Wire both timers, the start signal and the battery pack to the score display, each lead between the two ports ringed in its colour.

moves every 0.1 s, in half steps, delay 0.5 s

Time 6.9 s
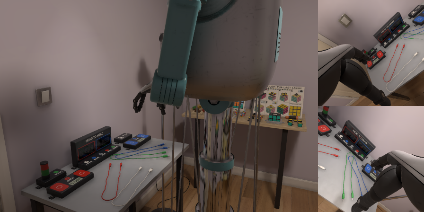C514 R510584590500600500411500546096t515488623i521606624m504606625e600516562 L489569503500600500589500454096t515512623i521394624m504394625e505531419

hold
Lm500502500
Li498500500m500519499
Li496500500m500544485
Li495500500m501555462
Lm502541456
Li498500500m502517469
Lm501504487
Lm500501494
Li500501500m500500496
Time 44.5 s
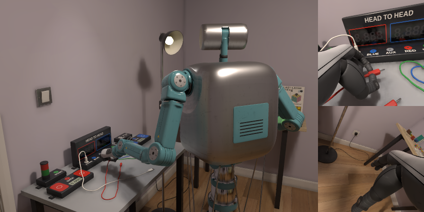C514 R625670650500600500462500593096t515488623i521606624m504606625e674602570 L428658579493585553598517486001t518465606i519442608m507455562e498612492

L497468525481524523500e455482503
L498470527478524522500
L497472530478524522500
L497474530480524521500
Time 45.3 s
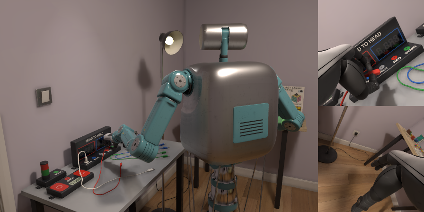C514 R625670650500600500462500593096t515488623i521606624m504606625e674602570 L427644588477593530575537445001t518465607i519442608m507455562e480604491

L494486536480524521500
L491488536480524521500
L491492536480524521500
L489496537481524523500
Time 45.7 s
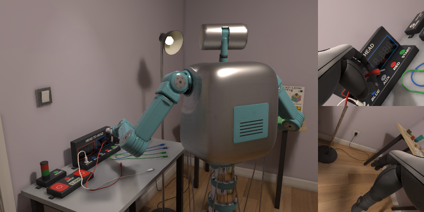C514 R625670650500600500462500593096t515488623i521606624m504606625e674602570 L425639595466591522557539427001t518465607i519442608m507455562e471599495

L488500538481524523500
L489504537478524522500
L487510533478524522500
L486518532480526521500
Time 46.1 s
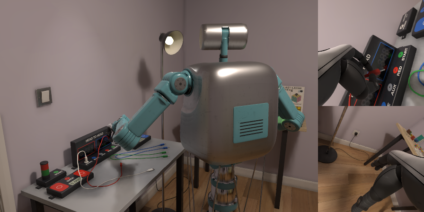C514 R625670650500600500462500593096t515488623i521606624m504606625e674602570 L423636603454588515536534413001t518465607i519442608m507455562e463595502

L486524527480526521500
L487528522481524523500
L490532518481524523500
L491534512480524521500
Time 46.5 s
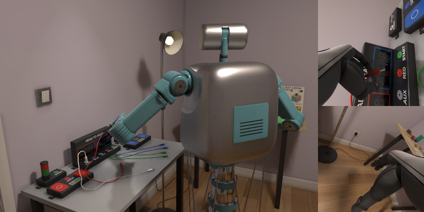C514 R625670650500600500462500593096t515488623i521606624m504606625e674602570 L420637610442581511514524404001t518465607i519442608m507455562e458592510

L492532507482522520500
L497528502485520518500
L500522500488514512500
L500514500
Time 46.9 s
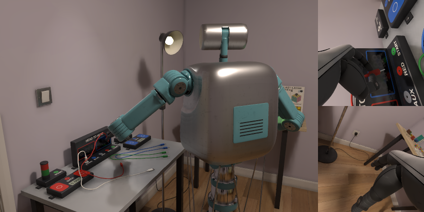C514 R625670650500600500462500593096t515488623i521606624m504606625e674602570 L417643616431571512493510401001t518465607i519442608m507455562e457591517

L501506502
hold
L500500500
hold
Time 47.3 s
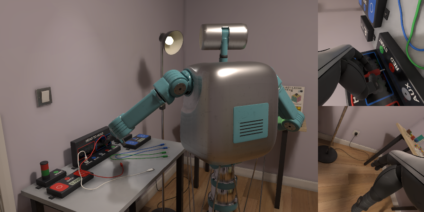C514 R625670650500600500462500593096t515488623i521606624m504606625e674602570 L415649616424563514479496402001t518465607i519442608m507455562e457591520

hold
L500506500
L498514501
L498516501
L498512501
L500510500
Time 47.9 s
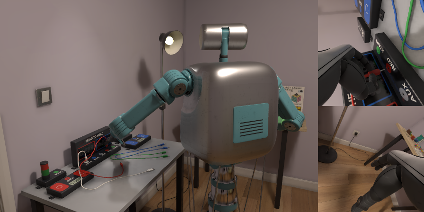C514 R625670650500600500462500593096t515488623i521606624m504606625e674602570 L416650617424563514478495403001t518465607i519442608m507455562e457591520

L500510500
L500508500
hold
hold
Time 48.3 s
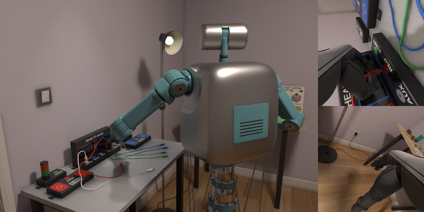C514 R625670650500600500462500593096t515488623i521606624m504606625e674602570 L415652617424563514478496402001t518465607i519442608m507455562e458592521

hold
L499506498504500500500
L499510498511500498500
L501512497515500498500
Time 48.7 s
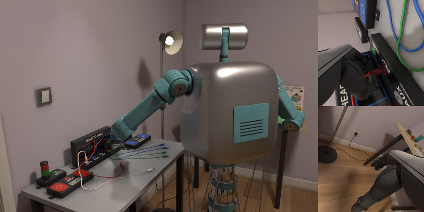C514 R625670650500600500462500593096t515488623i521606624m504606625e674602570 L415653617424563514478496402001t517464606i519442608m507455562e459593522

L502514496519500496500
L501516495520500495500
L500514496519500496500
L501514497512500497500t506477484i506524481
